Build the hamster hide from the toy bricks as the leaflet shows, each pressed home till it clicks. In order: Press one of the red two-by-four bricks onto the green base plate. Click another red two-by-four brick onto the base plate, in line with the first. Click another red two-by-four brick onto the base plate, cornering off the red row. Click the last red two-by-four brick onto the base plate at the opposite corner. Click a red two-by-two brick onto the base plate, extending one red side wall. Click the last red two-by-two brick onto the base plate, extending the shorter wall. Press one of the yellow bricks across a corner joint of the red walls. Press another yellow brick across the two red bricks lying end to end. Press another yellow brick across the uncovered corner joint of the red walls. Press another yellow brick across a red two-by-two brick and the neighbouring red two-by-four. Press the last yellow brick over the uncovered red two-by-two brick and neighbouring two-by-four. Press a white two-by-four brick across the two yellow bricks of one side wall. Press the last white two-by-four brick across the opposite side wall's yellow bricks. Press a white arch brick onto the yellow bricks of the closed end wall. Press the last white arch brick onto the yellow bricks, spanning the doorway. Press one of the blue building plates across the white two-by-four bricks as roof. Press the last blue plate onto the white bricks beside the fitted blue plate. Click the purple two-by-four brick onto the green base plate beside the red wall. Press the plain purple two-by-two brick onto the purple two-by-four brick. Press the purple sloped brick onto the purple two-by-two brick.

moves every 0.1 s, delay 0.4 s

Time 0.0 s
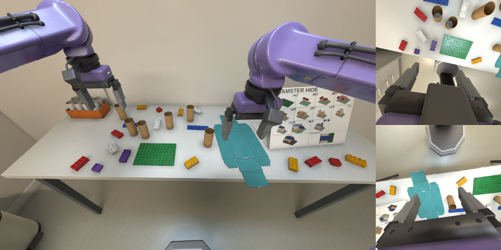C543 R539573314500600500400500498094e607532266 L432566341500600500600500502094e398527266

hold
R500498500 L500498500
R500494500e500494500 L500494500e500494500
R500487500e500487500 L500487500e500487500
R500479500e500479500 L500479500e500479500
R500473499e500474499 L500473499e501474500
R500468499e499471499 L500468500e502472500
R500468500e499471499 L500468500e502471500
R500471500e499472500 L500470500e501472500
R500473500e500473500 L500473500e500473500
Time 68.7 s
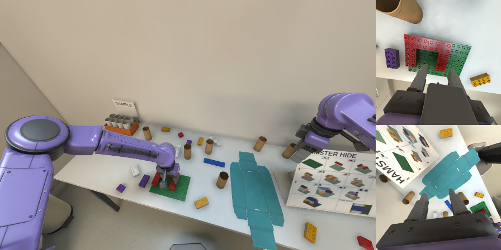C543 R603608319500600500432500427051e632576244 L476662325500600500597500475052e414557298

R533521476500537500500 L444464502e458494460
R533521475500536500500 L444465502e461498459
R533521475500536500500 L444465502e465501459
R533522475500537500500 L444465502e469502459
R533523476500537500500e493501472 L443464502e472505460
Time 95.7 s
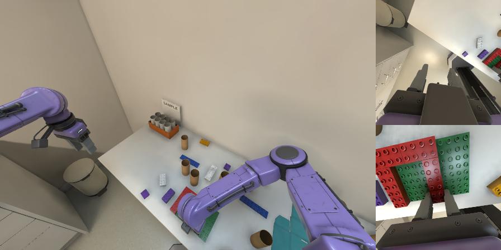C543 R503676280500600500580500440030e578593304 L400607329500600500597500475052e370555250

hold
hold
R500506500
R500503500
R500502500
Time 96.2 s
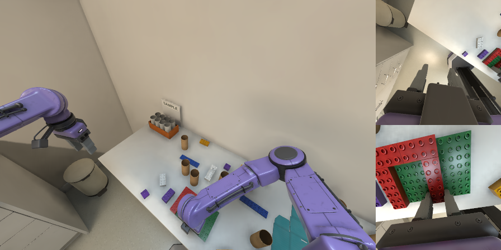C543 R502678281500600500580500441030e577594304 L400607329500600500597500475052e370555250

hold
hold
R500501500500500500540
R501499500500501500540
R501495502499502500535
R503490504499505500500e507496499
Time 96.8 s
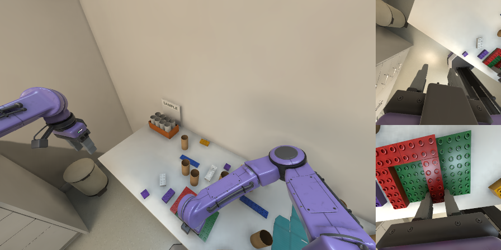C543 R502678280500600500580500441030e577593304 L400607329500600500597500475052e370555250

R506483508499511501500e512490498
R510477511499517501500e520485497
R515473517499524501500e525480495
R518473521499529501500e530481492
R520476524499533501500
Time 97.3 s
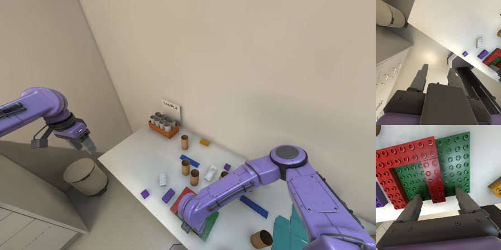C543 R503676281500600500579500439083e578592304 L400607329500600500597500475052e371555250

R521479525499536502500
R521481526499536502500
R521482526499537502500e530485485
R521482526499536502500e528487484
R521482526500536502500e528491483
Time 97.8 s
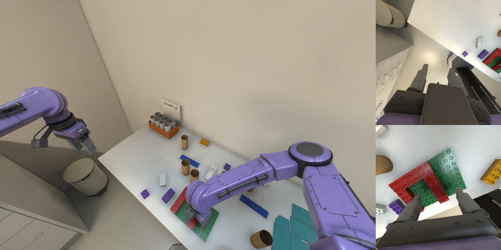C543 R509666288498600499553500415083e589585301 L400607329500600500597500475052e371555250

R521482527500536502500
R521483527500536502500
R521483527501536502500
R521485527501536502500
R521487527501536502500e516493485
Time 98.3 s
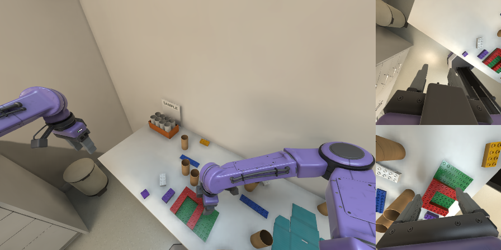C543 R518658299494600500502500400083e602579295 L400607329500600500597500475052e371555250

R522490527501536502500e514496486
R523493527502536502500e512499487
R523495527502537502500
R522497527502537501500
R522498527502536501500
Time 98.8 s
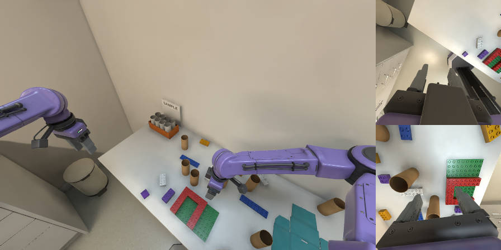C543 R527651310492600505451500413083e610574288 L400607329500600500597500475052e370555250

R522498527502536501500
R523498527503536501500e504499495
R524498527503536500500e504499496
R523498527503536500500
R523498526502536500500
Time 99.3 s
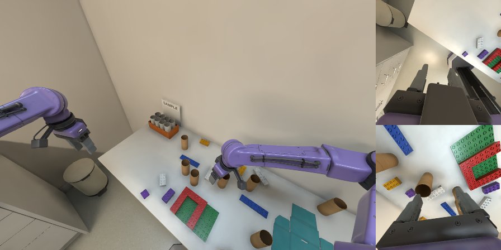C543 R536649322494599511413500451083e614572283 L400607329500600500597500475052e370555250

R523498526502536500500
R523498526502536499500e496496504
R523498526503536499500
R522498524503533499500
R519498521502530499500
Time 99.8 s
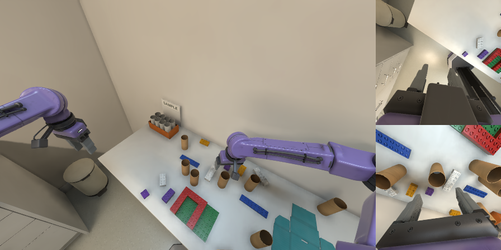C543 R546648333500599517400500503083e615571282 L400607329500600500597500475052e370555250

R514498515501522499500
R510498510501515499500
R505499505
R502500502501503500500
hold
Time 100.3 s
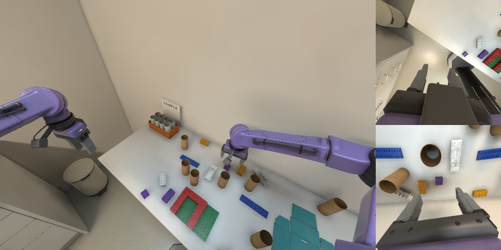C543 R556647344510598517414500551083e613569284 L400607328500600500597500475052e370555250

hold
hold
B500500504
B500500518
B500500537
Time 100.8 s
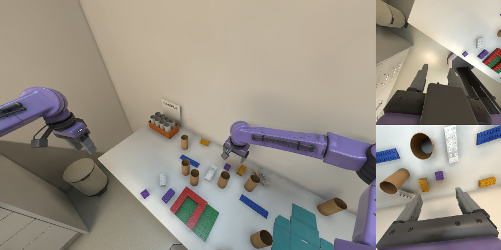C543 R558647346513598517422500563083e612567285 L400607329500600500597500475052e370555250

L498500499 B500500555
R497499500 B500500564
L497501498 B500500565
L499500499 B500500558
B500500543
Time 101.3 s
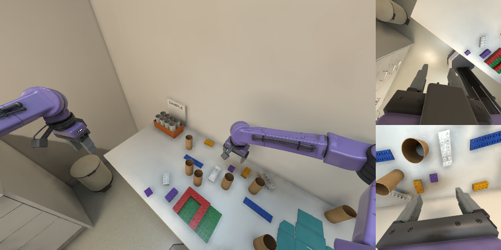C543 R558647346513598517422500562083e612568283 L399607328500600500597500475052e370555252

B500500524
L503499501
R503500500
hold
R501500499
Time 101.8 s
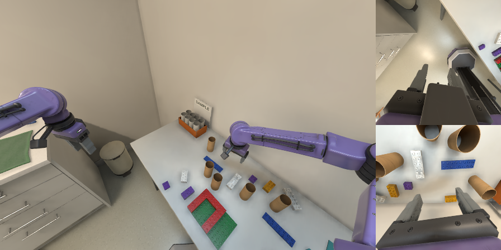C543 R558647347513598517422500562083e613567284 L400607328500600500597500475052e371555251

hold
hold
hold
hold
R502499503
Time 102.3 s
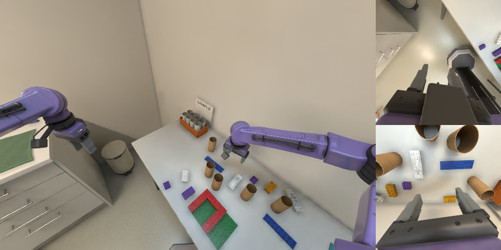C543 R558647346513598517422500562083e612567285 L400607328500600500597500475052e370555250

R503497507500501500500
R507497516500502500500
R510499525500503500500
R515505535500503500500
R518513542500504500500e486512515
R520522545500504500500
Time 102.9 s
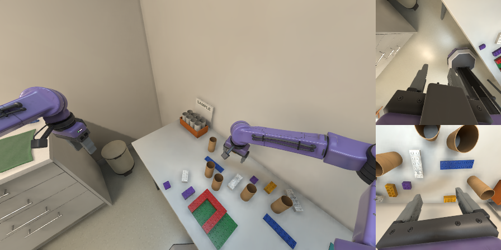C543 R559647347513598517422500563083e612567285 L400607328500600500597500475052e370555250

R520528546500505500500
R519534545500504500500
R518536543501504500500
R515537537501503500500
R513534531501503500500
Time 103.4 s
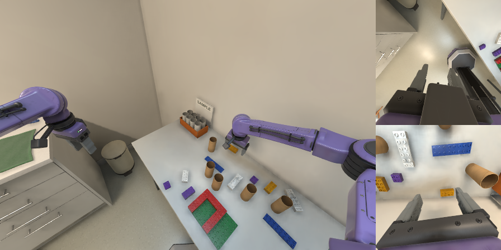C543 R565650361514598515425500566083e607570290 L400607328500600500597500475052e370555250

R509528522501502500500e480524509
R506519514
R503511507
hold
hold
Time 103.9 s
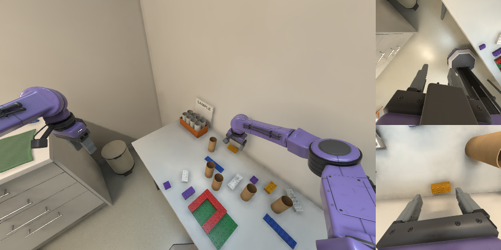C543 R572664378515598514429501571083e595580299 L400607328500600500597500475052e370555250

hold
hold
hold
hold
R500504500
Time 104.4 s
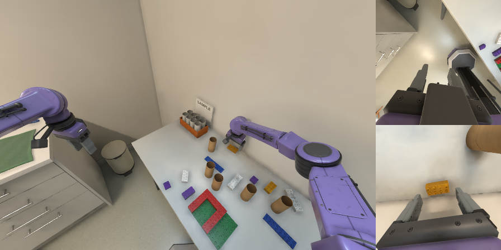C543 R574670382515598515430500571083e591585300 L400607328500600500597500475052e370555250

R501509500500501500500
R501517500
R501521500
R500520500
R500516500
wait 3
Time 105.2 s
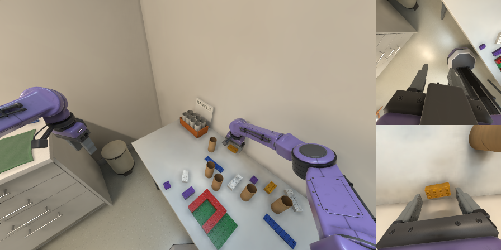C543 R574674382515598514430500572083e590587301 L400607328500600500597500475052e370555250

hold
R500500500500500500470
hold
hold
hold
R499497499500499500500
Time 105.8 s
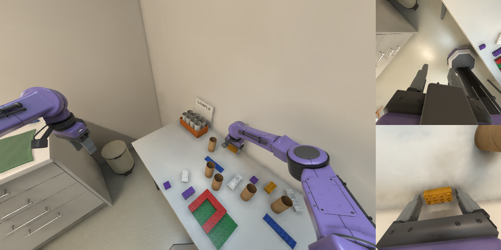C543 R574678382515598514430500572083e588589301 L400607328500600500597500475052e370555250

R498492498500497500500
R495483497500492500500
R491472495500486500500e518484493
R485463492500479500500
R481457489500473500500
R478457486500468500500
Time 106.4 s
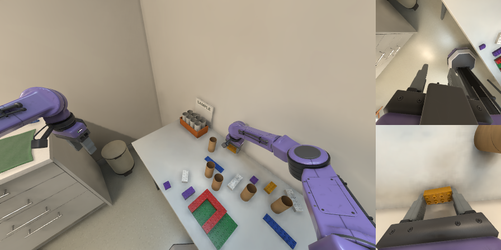C543 R574678382515598515430500571062e589589301 L400607328500600500597500475052e370555250

R476459485499465500500e521481487
R475465484499464500500e518487488
R475471484499463500500e515493490
R475478483499463500500
R476484482500463500500
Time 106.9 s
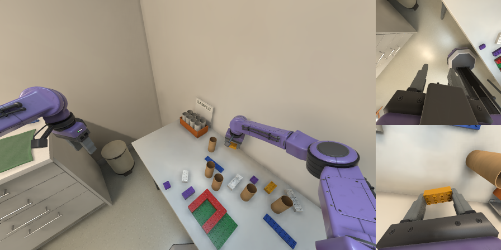C543 R568663379510598519411500546062e597580298 L400607328500600500597500475052e370555250

R477490481500463500500
R477494481500463500500e508503494
R478496481499463500500e506504495
R478497481499463500500e505506496
R479497481500463500500e504505497
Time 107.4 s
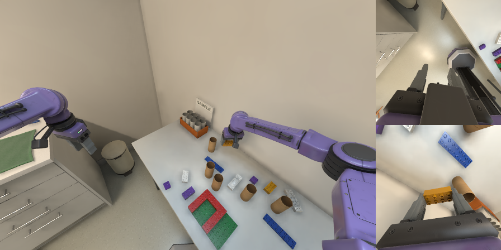C543 R557651372499598521400500494062e604576293 L400608328500600500597500475052e370555250

R480497480500463500500e503505498
R480498479500463500500e502505499
R481498479500463500500e501504499
R482498478500463500500e500503501
R482498478499463500500e500503500
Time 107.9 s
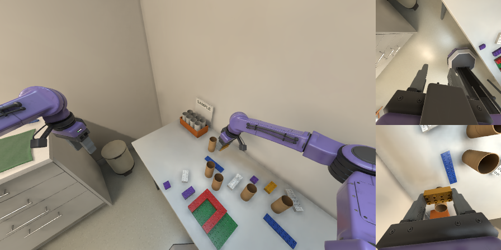C543 R548648364488598517418500443062e607577291 L400607328500600500597500475052e371555250

R483498478499463500500e499504501
R484499478500463500500e497506502
R484500477500463500500e496506503
R485500477500463500500e496506503
R486501477500463500500
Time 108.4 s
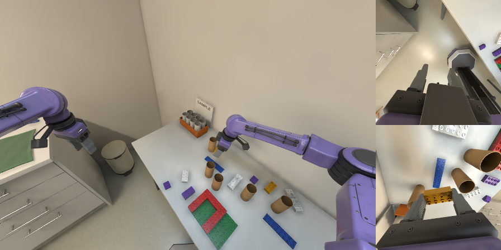C543 R540648355481598509460500408062e607579290 L400607328500600500597500475052e370555250

R487500477500463500500
R487499477499463500500
R488499477499463500500
R489500477500463500500e493505505
R490500477500463500500e494507504
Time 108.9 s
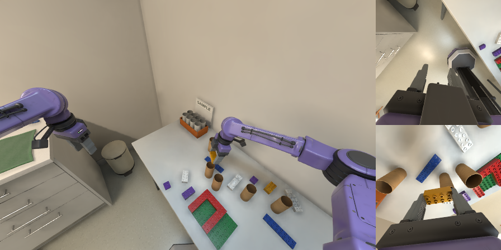C543 R533648345480598497514500401062e606581291 L400608328500600500597500475052e370555250

R491500477500463500500
R491500477499463500500
R491500477500464500500
R492500478500464500500e492504505
R493500477500464500500e493506504
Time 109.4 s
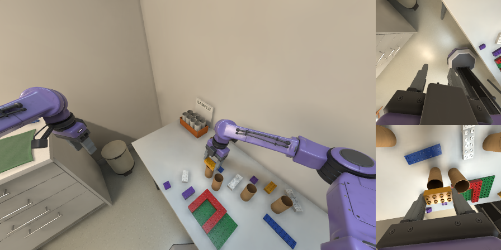C543 R528648335484598487564500423062e604582293 L400607328500600500597500475052e370555250

R493500477499463500500
R494500477499463500500
R495500478500463500500
R495502479500463500500e493505504
R496506479500463500500e494508503
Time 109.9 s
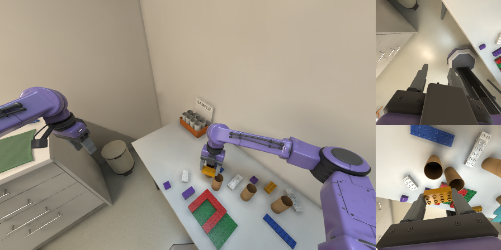C543 R524648326493598481595500467062e600584295 L400607328500600500597500475052e371555250

R496514479500464500500e492514503
R497523481500467500500e491518502
R497534483500471500500e492524500
R498541487500478500500e493527498
R499540491500484500500e494526497
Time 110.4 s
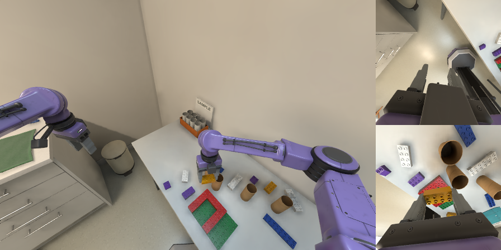C543 R522648316505598480598500522062e597586297 L400607328500600500597500475052e371555250

R500533495500491500500
R500521498
hold
R500503500501499500500
hold
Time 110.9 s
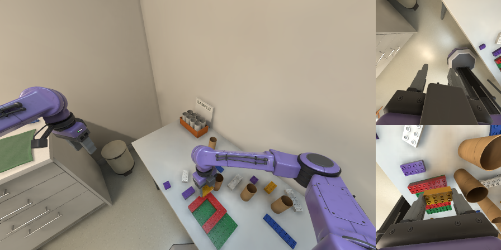C543 R521662310513598483581500559062e594595297 L400607328500600500597500475052e371555250

hold
hold
hold
hold
hold
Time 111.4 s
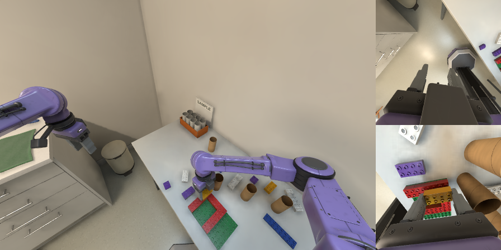C543 R520667309513598484578500562062e593598297 L400607328500600500597500475052e370555250

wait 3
R499506499
R499511499
R499511499
R500507499
R500504500
R500504500
R500506500
R500508500
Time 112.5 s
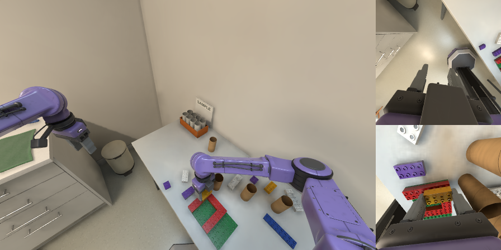C543 R520670309513598484578499562062e592599297 L400607328500600500597500475052e371555250

R500511500
R500514500
Re501512495
hold
R500507500
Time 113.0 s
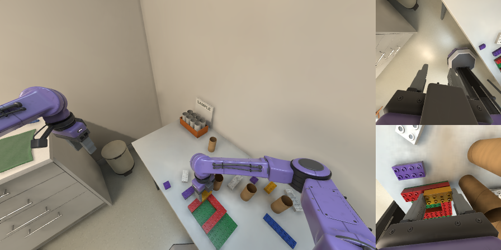C543 R520671309514598484578499562062e592600297 L400607329500600500597500475052e370555250

R500503500
R500502500
hold
hold
hold
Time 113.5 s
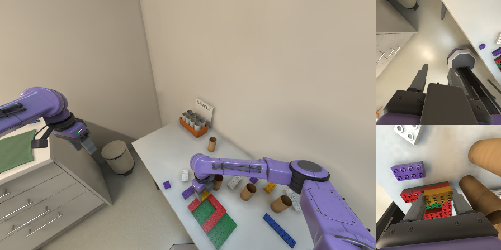C543 R520672310514598484578499562062e592602297 L400607329500600500597500475052e370555251

R500501500499500501514
R500499500
R501493500
R501483500500501500500
R502466500501503500500
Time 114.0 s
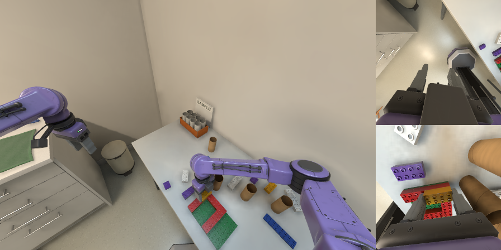C543 R520672309514598484578499562062e592601296 L400607329500600500597500475052e370555250

R502451500501505500500e509471504
R505438500500509500500e511463503
R508434500500514500500e516461499
R513441501500521500500
R516453501501527501500
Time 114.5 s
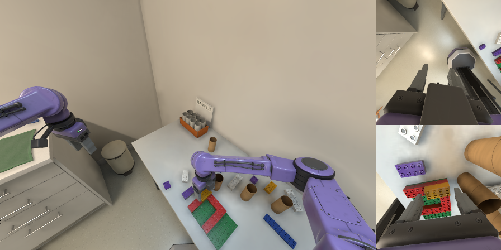C543 R520665309513598484579500561076e593598297 L400607328500600500597500475052e370555250

R520469501501532500500
R521482502501535500500
R523492503500537500500e527491479
R523497503501538500500e526496478
R523500503501538500500e526499476
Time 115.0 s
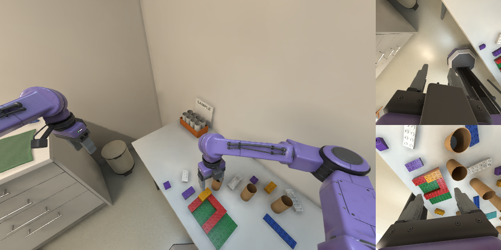C543 R525641309507598483593500538076e600583296 L400607328500600500597500475052e371555250

R523500503502538500500e524498476
R523500503501538500500e523498474
R523500503501538499500e521497475
R523500504501538499500e518498476
R523500504501537499500
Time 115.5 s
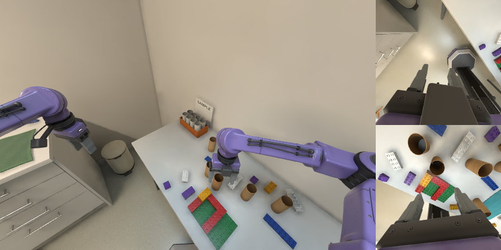C543 R534638310497599483599500484076e611578287 L400607328500600500597500475052e370555250

R523500504501537499500
R524501504501537499500
R524500504501538498500
R524500504501538498500
R524500503501538498500
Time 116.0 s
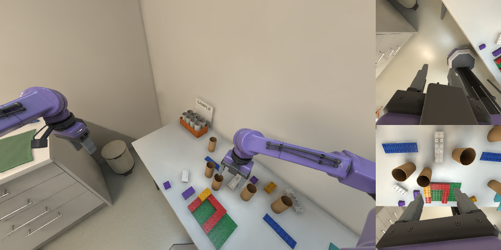C543 R544638312490599489575500433076e620578276 L400607328500600500597500475052e370555250

R524500504501537498500
R524500504500537498500
R525500504500537498500
R525500503499538498500
R525500504500538498500
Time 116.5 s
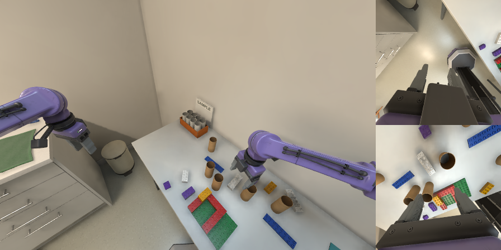C543 R554638313488599497527500404076e626577265 L400607328500600500597500475052e370555250

R525500503499538498500
R525500503500538499500
R525500503499538499500
R525501503499538499500
R525500503499537498500
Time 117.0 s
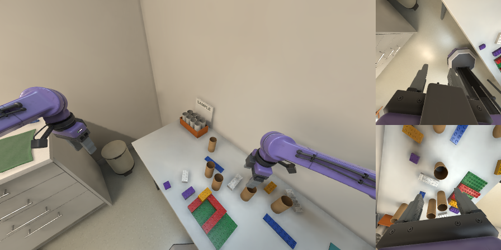C543 R565638315491600503472500404076e630577256 L400607328500600500597500475052e370555250

R525500503499537498500
R525500503499537499500
R525501503498538499500
R525501503498538499500
R525502502498538499500
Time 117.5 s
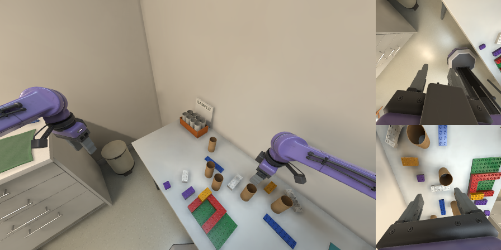C543 R576638316495600506425500433076e631578249 L400607328500600500597500475052e370555250

R525505502499538500500
R525509502499538500500
R525516502498538500500
R525523502498538500500
R524529502498538500500
